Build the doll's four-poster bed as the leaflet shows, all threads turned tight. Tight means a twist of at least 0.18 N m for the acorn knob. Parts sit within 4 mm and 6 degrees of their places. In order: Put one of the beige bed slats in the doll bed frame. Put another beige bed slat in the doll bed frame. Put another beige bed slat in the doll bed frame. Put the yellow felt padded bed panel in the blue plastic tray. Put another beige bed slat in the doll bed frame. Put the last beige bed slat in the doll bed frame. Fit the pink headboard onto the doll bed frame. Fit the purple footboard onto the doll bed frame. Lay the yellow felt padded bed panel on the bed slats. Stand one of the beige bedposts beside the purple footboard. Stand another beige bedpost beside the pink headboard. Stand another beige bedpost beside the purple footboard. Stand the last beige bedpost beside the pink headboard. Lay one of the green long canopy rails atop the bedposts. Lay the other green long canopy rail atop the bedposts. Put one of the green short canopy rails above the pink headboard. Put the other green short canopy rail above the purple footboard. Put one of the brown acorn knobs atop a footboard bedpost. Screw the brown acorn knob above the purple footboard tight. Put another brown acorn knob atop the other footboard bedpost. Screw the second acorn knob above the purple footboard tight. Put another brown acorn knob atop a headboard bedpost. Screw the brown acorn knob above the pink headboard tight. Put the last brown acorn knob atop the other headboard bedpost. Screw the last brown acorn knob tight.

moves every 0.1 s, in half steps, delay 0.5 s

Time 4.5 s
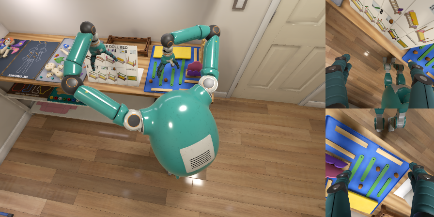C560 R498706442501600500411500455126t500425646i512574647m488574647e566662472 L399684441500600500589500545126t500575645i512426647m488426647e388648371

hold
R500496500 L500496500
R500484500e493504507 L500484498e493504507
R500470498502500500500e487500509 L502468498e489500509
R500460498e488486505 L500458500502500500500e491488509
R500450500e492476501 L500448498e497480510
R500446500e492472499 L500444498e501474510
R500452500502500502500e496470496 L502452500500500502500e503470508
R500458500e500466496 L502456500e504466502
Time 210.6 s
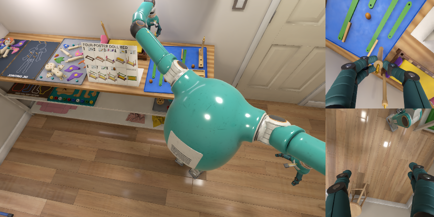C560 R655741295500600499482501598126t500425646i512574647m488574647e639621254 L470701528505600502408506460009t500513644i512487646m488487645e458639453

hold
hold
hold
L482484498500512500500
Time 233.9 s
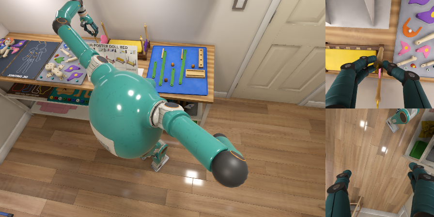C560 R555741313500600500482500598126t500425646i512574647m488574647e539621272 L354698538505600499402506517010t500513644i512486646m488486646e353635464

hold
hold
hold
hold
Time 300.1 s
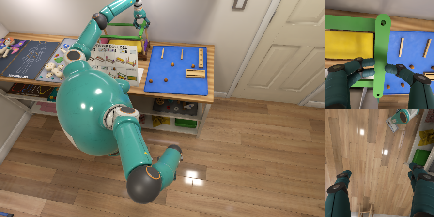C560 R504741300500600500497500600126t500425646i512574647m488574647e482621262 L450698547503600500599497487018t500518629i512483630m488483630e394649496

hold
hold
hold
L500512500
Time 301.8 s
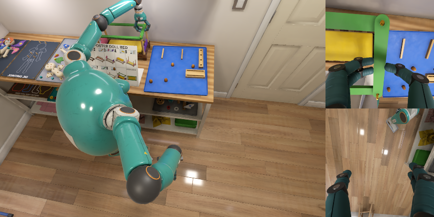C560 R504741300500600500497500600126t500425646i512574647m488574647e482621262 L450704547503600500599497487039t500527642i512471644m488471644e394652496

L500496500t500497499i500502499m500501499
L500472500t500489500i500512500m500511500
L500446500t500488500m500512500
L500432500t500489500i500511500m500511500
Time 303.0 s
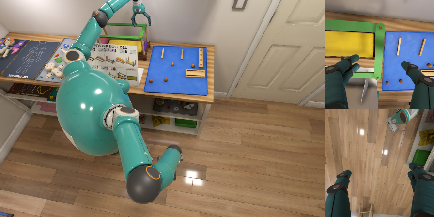C560 R504741300500600500497500600126t500425646i512574647m488574647e482621262 L450688547503600500599497487089t500557646i512451647m488450647e396645495

Lt500491500i500512500m500512500 B508494468
Lt500491500i500505500m500505500 B511491455
Lt500489500i500505500m500505500 B514489443
Lt500488500i500503500m500504500 B516487435
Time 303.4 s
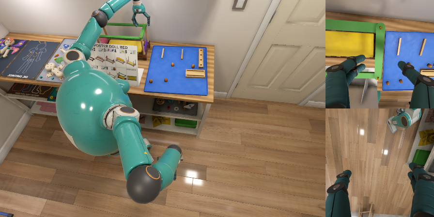C560 R503741299500600500498500600126t500425646i512574647m488574647e481621262 L452688546503600500599497486066t500547646i512464647m488464647e397645495

Lt500494500i500502500m500502500 B517486429
Lt500490498i500510498m500510498 B517486427
Lt500495500i500501500m500501500 B517486428
Lt500489497i500507498m500508498 B516486432
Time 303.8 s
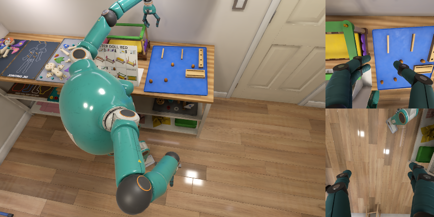C560 R499741286500600500513500599126t500425646i512574647m488574647e473621254 L485688538503600500596497471046t500535646i512473647m488472647e419645495

Lt500500501i500496501m500497501 B514488439
B512490448
Li500496501 B510493460
B506495473
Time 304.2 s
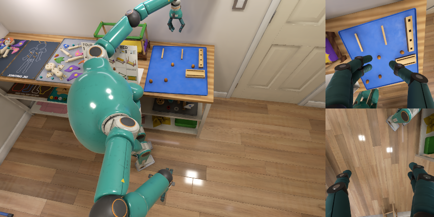C560 R490741270500600500532500595126t500425646i512574647m488574647e456621242 L525688519503600499588497454031t500527645i512479646m488478646e456645489

B503498487
hold
hold
hold
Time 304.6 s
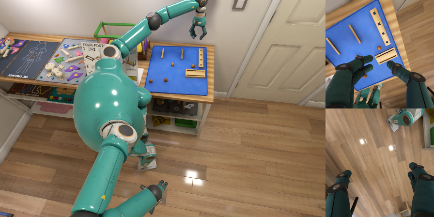C560 R481741257500600500547500588126t500425646i512574647m488574647e443621235 L555688498502600499580497440033t500526646i512476647m488476647e483645479

hold
hold
L494530500500496500500
L486562501500494500500
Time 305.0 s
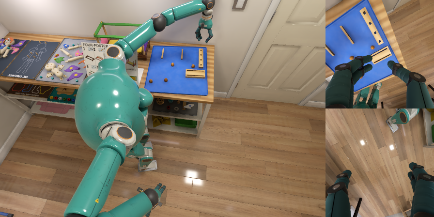C560 R479741256500600500549500587126t500425646i512574647m488574647e441621235 L558688495503600499579497438034t500526646i512475647m488476647e486645478

L480594501500492503500
L479610500500488503500
L476624500500486503500
L476624500500488500500
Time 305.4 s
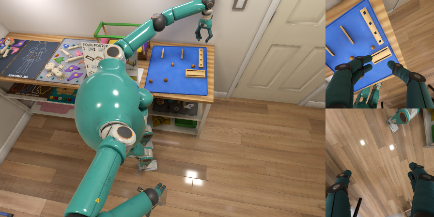C560 R479741256500600500549500587126t500425646i512574647m488574647e441621235 L558693495503600499580497440034t500526646i512475647m488476647e485646479

L477622501500488500500
L477616501501488501500
L484596499500492503500
L493568499500496500500
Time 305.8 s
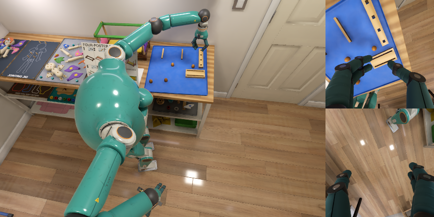C560 R479741256500600500549500587126t500425646i512574647m488574647e441621235 L553714495501600499584499445034t500526646i512475647m488476647e479657486

L497536500
hold
hold
hold
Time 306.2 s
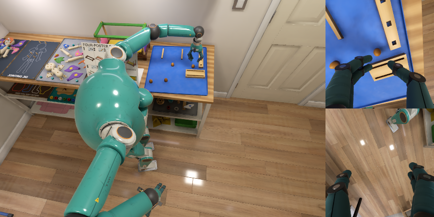C560 R479741256500600500549500587126t500425646i512574647m488574647e441621235 L549738495500600500588500452034t500526646i512475647m488476647e476668487

hold
hold
hold
L499498501
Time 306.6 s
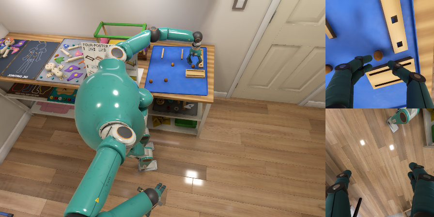C560 R479741256500600500549500587126t500425646i512574647m488574647e441621235 L548743495500600500588500453034t500526646i512475647m488476647e475670487

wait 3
L500518503
L502538504
L500544506
L503536506
L502522504
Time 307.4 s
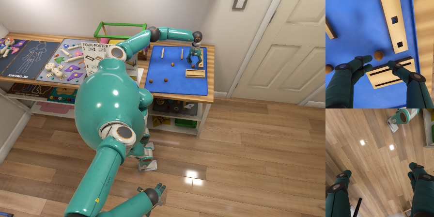C560 R479741256500600500549500587126t500425646i512574647m488574647e441621235 L548743496500600500588500453034t500526646i512475647m488476647e475670487

hold
hold
Lt500495500i500504500m500505500
Lt500494500i500505500m500506500
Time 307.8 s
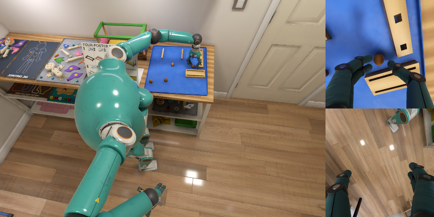C560 R479741256500600500549500587126t500425646i512574647m488574647e441621235 L548750497500600500588500453034t500526646i512475647m488476647e477674485

Li500505500
Lt500494500i500505500m500506500
Lt500494500i500505500m500506500
Lt500494500i500505500m500506500
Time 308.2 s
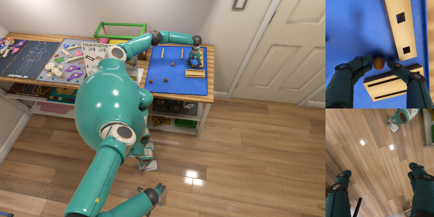C560 R479741256500600500549500587126t500425646i512574647m488574647e441621235 L548752497500600500588500453030t500524646i512477647m488477647e477675485

Lt500496498i500503499m500504498
Lt500488495i500509497m500509496
Lt500480490i500514494m500515493
Lt500478489i500516493m500516493
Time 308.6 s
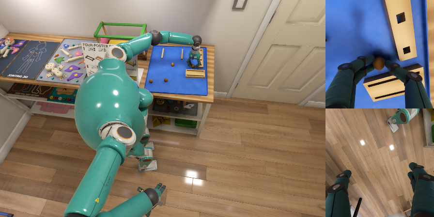C560 R479741256500600500549500587126t500425646i512574647m488574647e441621235 L548752497500600500588500453020t500519646i512481647m488482647e477675485

Lt500479490i500517493m500516493
hold
Lt500480491
Lm500516494
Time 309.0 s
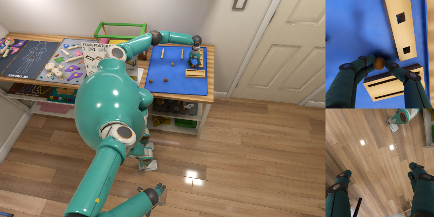C560 R479741256500600500549500587126t500425646i512574647m488574647e441621235 L548751497500600500588500453017t500517645i512482647m488484646e477675485

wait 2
L493474505500492500500
L482448514500480500500
L464442527500456500500
L448452536499436501500
L440458545499426501500
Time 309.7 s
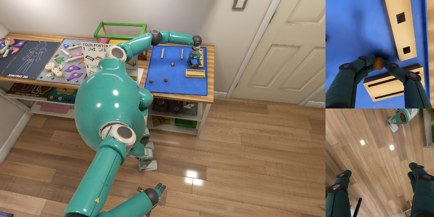C560 R479741256500600500549500587126t500425646i512574647m488574647e441621235 L548751497500600500588500453016t500517645i512482646m488484646e477675485

L438460547499422501500
L437462548499420501500
L438462547500420500500
L435464547500420500500
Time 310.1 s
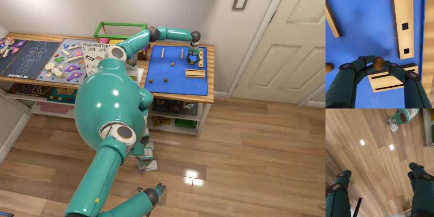C560 R479741256500600500549500587126t500425646i512574647m488574647e441621235 L543742501500600501597500475016t500517645i512482646m488484646e469668492

L437464545497420500500
L438464547499420501500
L438462547499420501500
L438462547499420501500
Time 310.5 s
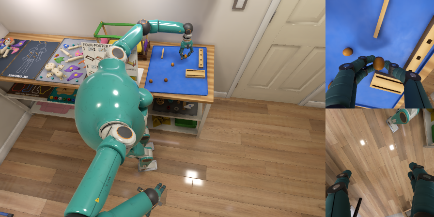C560 R479741256500600500549500587126t500425646i512574647m488574647e441621235 L529733511500600500595500532016t500517645i512482646m488484646e455661499

L438462547500420500500
L437464545499422501500
L438464547499422501500
L437464548499420501500
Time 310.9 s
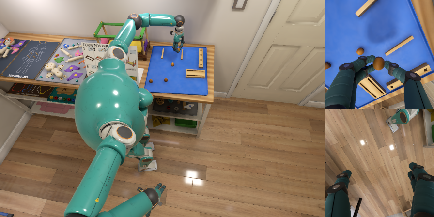C560 R479741256500600500549500587126t500425646i512574647m488574647e441621235 L516725521500600500560500580016t500517645i512482646m488484646e443654503

L438464547500420500500
L438464547500422500500
L438464547499422501500
L437464548499420501500
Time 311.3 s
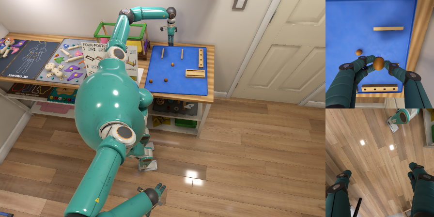C560 R479741256500600500549500587126t500425646i512574647m488574647e441621235 L502717531500600500504500600016t500517645i512482646m488484646e432646503

L438462547499420501500
L437462545499420501500
L437464545501420501500
L437464548501422501500
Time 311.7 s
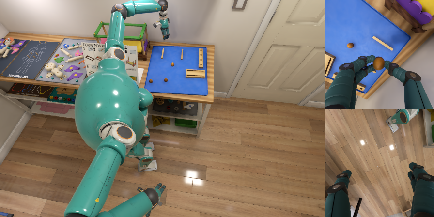C560 R479741256500600500549500587126t500425646i512574647m488574647e441621235 L488709541500600500447500585016t500517645i512482646m488484646e424639502

L437464548499422501500
L437464548500420500500
L441464546500422500500
L444470543500428500500
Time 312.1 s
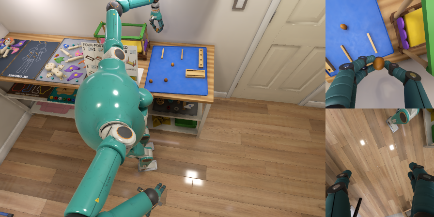C560 R479741256500600500549500587126t500425646i512574647m488574647e441621235 L475700551500600500408500539016t500517645i512482646m488484646e419634501

L449480538499434501500
L463498528500452503500
L479512516501474501500
L490512507501488501500
